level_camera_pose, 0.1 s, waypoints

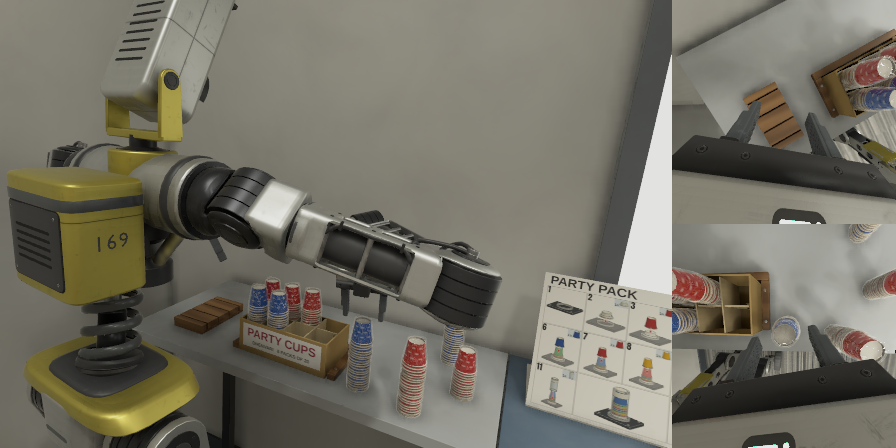R 85 374 823, 7 95 30, 97 0 -23, 65. L -302 357 1117, 38 91 16, 40 0 -92, 63. Base. Camera 555, 2 22 98, 100 -7 0
R521593456507595530597500477065 L424589529538591516540500408063 B500500500

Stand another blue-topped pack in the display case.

R521604456506595530598500478059 L425589529537592516540500408063
